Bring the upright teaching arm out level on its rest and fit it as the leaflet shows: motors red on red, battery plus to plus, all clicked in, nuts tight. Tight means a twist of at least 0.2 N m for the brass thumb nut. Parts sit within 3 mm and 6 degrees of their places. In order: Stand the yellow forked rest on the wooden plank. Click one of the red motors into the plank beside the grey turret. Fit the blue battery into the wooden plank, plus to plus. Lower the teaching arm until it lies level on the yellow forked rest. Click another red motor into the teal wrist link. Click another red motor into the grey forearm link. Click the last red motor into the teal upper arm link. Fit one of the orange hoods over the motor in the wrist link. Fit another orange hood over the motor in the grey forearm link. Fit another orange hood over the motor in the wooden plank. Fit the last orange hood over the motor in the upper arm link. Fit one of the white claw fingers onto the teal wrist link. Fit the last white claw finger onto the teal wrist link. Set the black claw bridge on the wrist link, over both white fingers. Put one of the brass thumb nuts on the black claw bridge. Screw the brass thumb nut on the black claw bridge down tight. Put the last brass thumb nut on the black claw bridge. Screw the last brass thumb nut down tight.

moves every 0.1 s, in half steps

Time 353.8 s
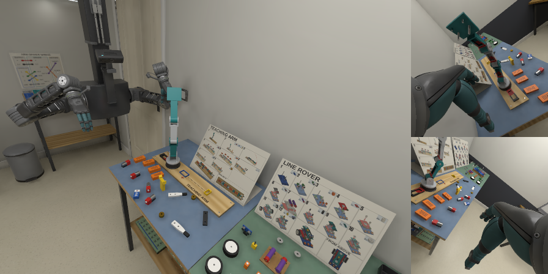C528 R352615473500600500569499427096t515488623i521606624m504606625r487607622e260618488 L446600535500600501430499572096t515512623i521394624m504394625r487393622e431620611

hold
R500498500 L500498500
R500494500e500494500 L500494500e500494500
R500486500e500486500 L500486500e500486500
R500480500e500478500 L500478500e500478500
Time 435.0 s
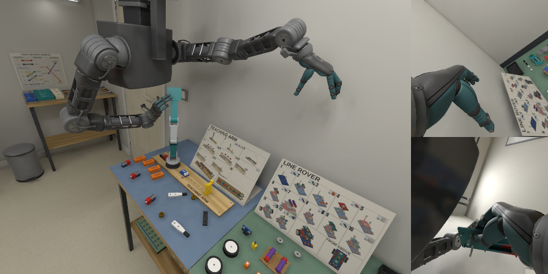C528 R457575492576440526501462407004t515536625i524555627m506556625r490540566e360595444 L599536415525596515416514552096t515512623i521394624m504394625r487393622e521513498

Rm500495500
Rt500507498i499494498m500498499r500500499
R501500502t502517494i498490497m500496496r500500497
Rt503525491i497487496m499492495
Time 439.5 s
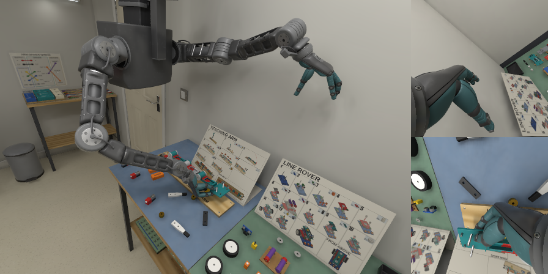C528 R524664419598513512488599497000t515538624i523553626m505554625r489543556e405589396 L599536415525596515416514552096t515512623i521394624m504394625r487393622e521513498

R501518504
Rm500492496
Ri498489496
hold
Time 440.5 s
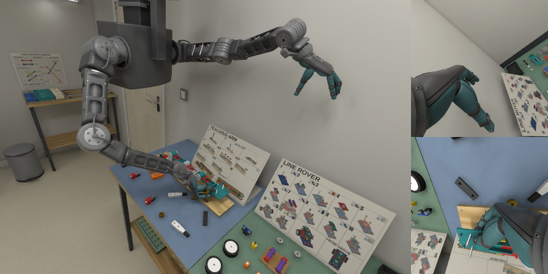C528 R523666419598514513486599499009t515532625i523554626m506555624r489543556e406588396 L599536415525596515416514552096t515512623i521394624m504394625r487393622e522513498

R466492495r501498507
R446492491t500494500i500511500
R437484490m501504500r500499505
R444458492r500499504
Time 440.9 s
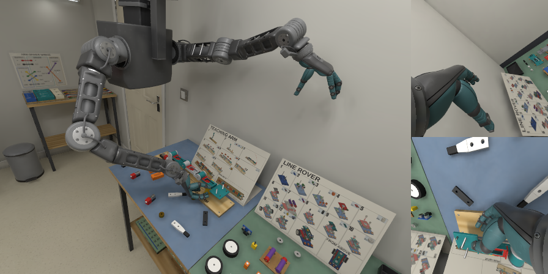C528 R514664418598514513486599498034t515521624i523571626m506570625r490541563e397586393 L599536415525596515416514552096t515512623i521394624m504394625r487393622e521513498

R459430496
R480412497t500501500
R493414498
R500430500e487472477
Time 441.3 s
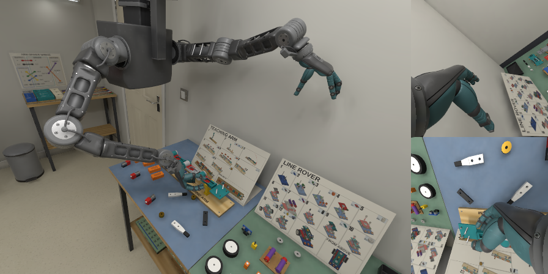C528 R508650418598514512486599498034t515522624i523571626m507571625r490540566e389578386 L599536415525596515416514552096t515512623i521394624m504394625r487393622e522513498

R502450499e491482484
R500474500e494492492
hold
R500498500
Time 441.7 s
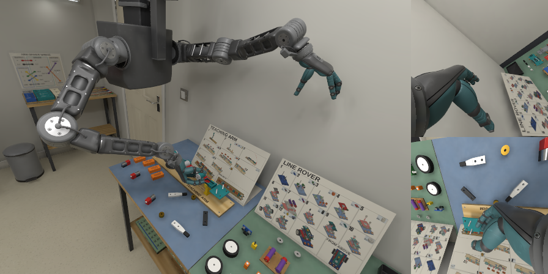C528 R508641417598514513486599498033t515523624i523571626m507571625r490540566e388576383 L599536415525596515416514552096t515512623i521394624m504394625r487393622e521513498

hold
hold
R498506497501502504500
R490518490504508512500
R478536481507516522500
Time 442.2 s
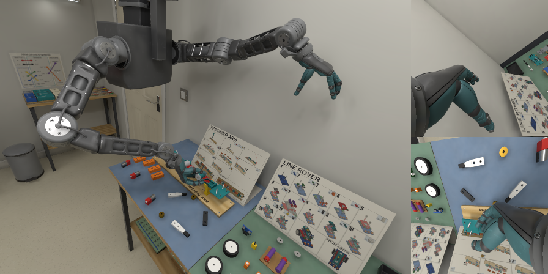C528 R507642417598517510483599500033t515523624i523571626m507571625r490540566e388576383 L599536415525596515416514552096t515512623i521394624m504394625r487393622e521513498

R463552475509524536500
R447564473513528548500
R428570474516532558500
R407570480518534567500
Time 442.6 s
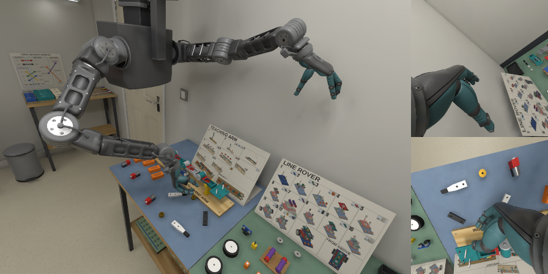C528 R496656410589546495455588515033t515523624i523571626m507571625r490540566e391575382 L599536415525596515416514552096t515512623i521394624m504394625r487393622e521513498

R394560492517534572500
R384546503518532577500
R381526512521528577500
R386506519521522574500e522496496
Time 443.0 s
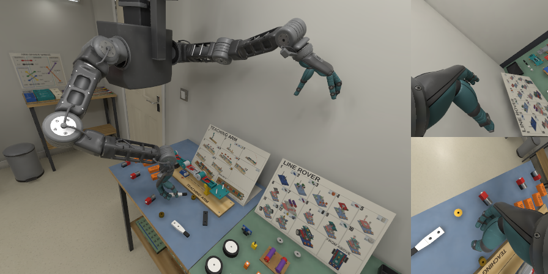C528 R472667410551585487424552538033t515523624i523571626m507571625r490540566e393575382 L599536415525596515416514552096t515512623i521394624m504394625r487393622e521513498

R398490522520518570500e524494495
R416480521519512561500e520496497
R433476521516508551500e514500499
R451476515512506536500e512500499
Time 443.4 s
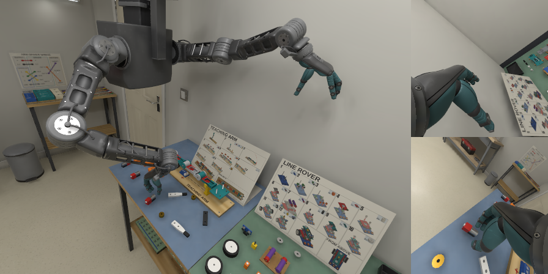C528 R452665415510599497414511551033t515523624i523571626m507571625r490540566e396574381 L599536415525596515416514552096t515512623i521394624m504394625r487393622e521513498

R472482509507504522500
hold
R498500501501500504500
hold
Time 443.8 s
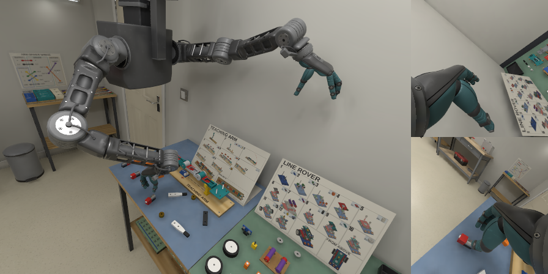C528 R448663416500600500415500552033t515523624i523571626m507571625r490540566e397574381 L599536415525596515416514552096t515512623i521394624m504394625r487393622e521513498

R500500500
hold
R496514495
R494534492
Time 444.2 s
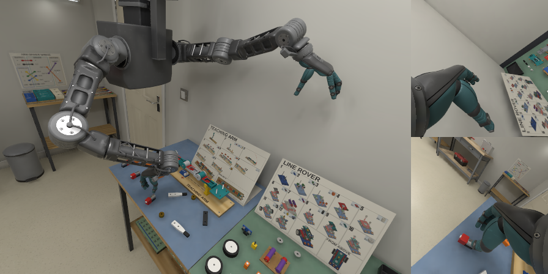C528 R447664415500600500415500552033t515523624i523571626m507571625r490540566e397574381 L599536415525596515416514552096t515512623i521394624m504394625r487393622e521513498

R492552489502500499500
R492560489
R493556490
R498544497
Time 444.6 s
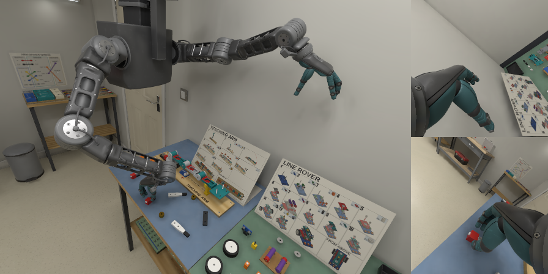C528 R446675414500600501415500552033t515523624i523571626m507571625r490540566e399578384 L599536415525596515416514552096t515512623i521394624m504394625r487393622e521513498

R499526498
R500510500
hold
hold
Rt500504500i500495500m500497501
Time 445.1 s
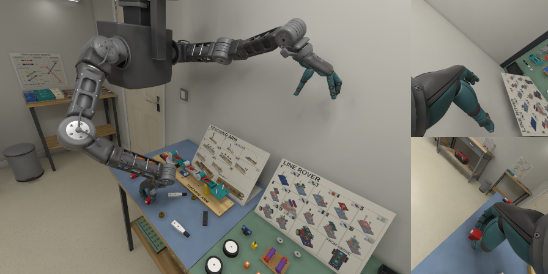C528 R446678413500600500415500552033t515523624i523571626m507571625r490540566e400579385 L599536415525596515416514552096t515512623i521394624m504394625r487393622e521513498

Rt500505500i500493500m500496501
Rt500505500i500493499m500495500
Rt500505500i500493500m500494500
Rt500504500i500494500m500494500
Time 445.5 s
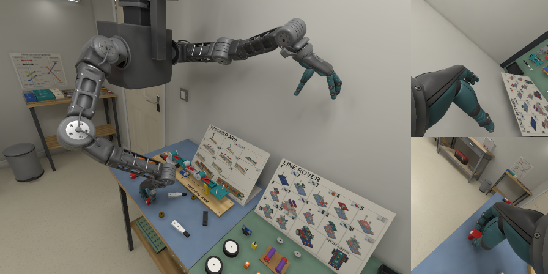C528 R446678413500600500415500552020t515529625i524562626m507564626r490540566e400579385 L599536415525596515416514552096t515512623i521394624m504394625r487393622e521513498

Rt500504500i500499500m500495500
Rt500499500
Rt500509497i499493498m500496498r500500499
Rt501519494i498487496m499491496r500500497
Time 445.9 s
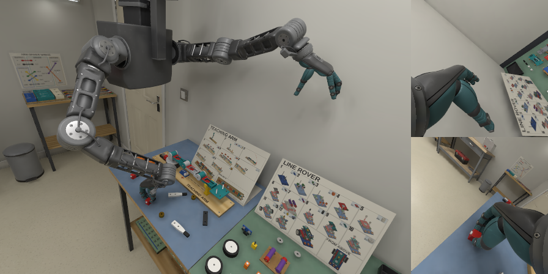C528 R446678413500600500415500552017t515529624i524561626m507562626r490540565e400579385 L599536415525596515416514552096t515512623i521394624m504394625r487393622e521513498

Rt503528489i498484495m499488494
Rr500500497
R500486500t504527490m499488495r500500497
R503468500500502500500m499488494
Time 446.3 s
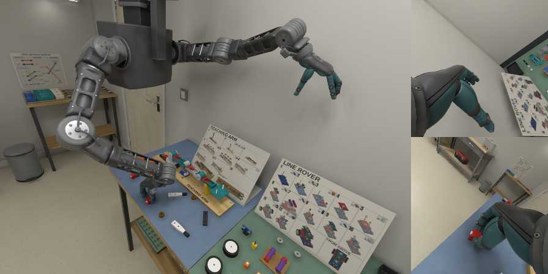C528 R446676413500600500415500552016t515530624i524560626m506561625r490540561e399579385 L599536415525596515416514552096t515512623i521394624m504394625r487393622e521513498

R521450504500516500500i497485494r500500497
R542442513500532500500
R567446519500548500500r500501497
R581456524500560500500
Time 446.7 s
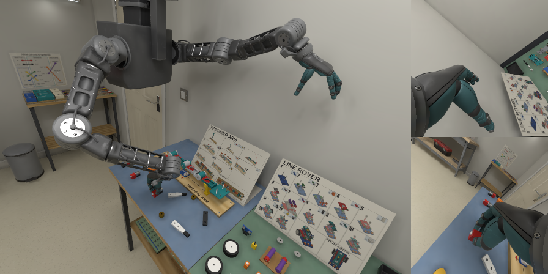C528 R454666416500600500427500568016t515530624i524559626m506561625r490540559e399577383 L599536415525596515416514552096t515512623i521394624m504394625r487393622e521513498

R589464528501566502500
R589466528501566502500r500501499
R591464527500566500500
R591464527500566500500e518506507
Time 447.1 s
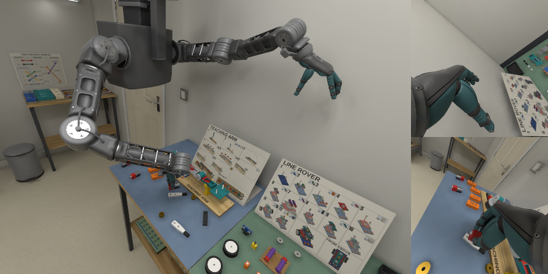C528 R474658422500600500472500596016t515530624i524559626m506561625r490542557e403579385 L599536415525596515416514552096t515512623i521394624m504394625r487393622e521513498

R589466528502566499500m500488495r500501499e515506506
R589466528502566499500
R589464528500566500500
R589464528499566498500
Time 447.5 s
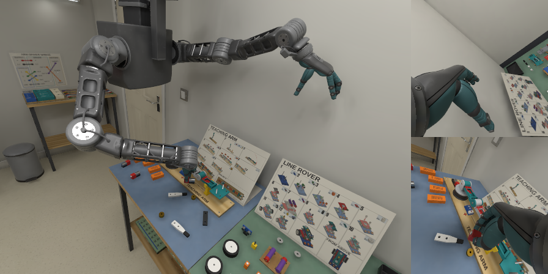C528 R493651428500600501519499598016t515530624i525559626m507561625r490543556e407581387 L599536415525596515416514552096t515512623i521394624m504394625r487393622e521513498

R589464528499568498500
R588468526500568500500
R586476528500564500500
R582488526499560498500
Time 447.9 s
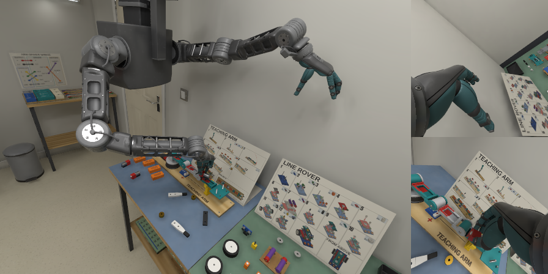C528 R511645433500600501561499579015t515530624i525559626m507561625r490543556e412583391 L599536415525596515416514552096t515512623i521394624m504394625r487393622e521513498

R556510518499542498500
R526528508499520498500t505528489
R504530502
hold
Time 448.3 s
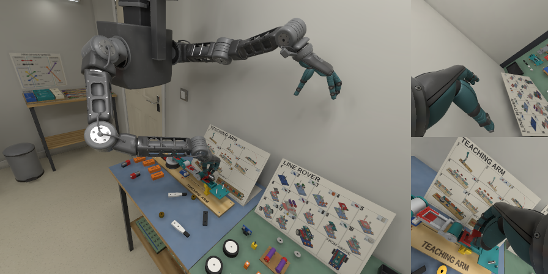C528 R517649435501600500572499570015t515530624i525560626m507561625r490543556e415586395 L599536415525596515416514552096t515512623i521394624m504394625r487393622e521513498

R500504500500500500500
R499500498
hold
R502508499500504500500
R504520499500508500500
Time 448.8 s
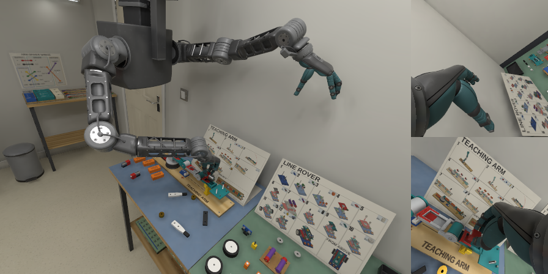C528 R516649435501600500572499570015t516530624i525560626m507561625r490543556e415587396 L599536415525596515416514552096t515512623i521394624m504394625r487393622e521513498

R504526502
R501526502
R500524500500502500500
R498524501
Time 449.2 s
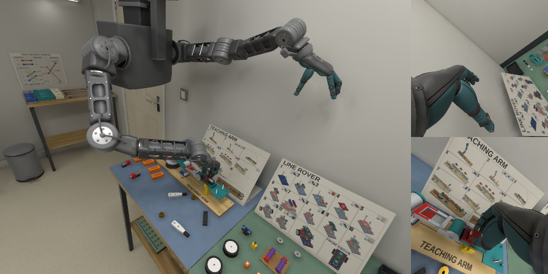C528 R517654435501600500574499567015t516530624i525560626m507561625r490543556e415588398 L599536415525596515416514552096t515512623i521394624m504394625r487393622e521513498

R496524501
R495526496
R494528495
R491536494t501527490
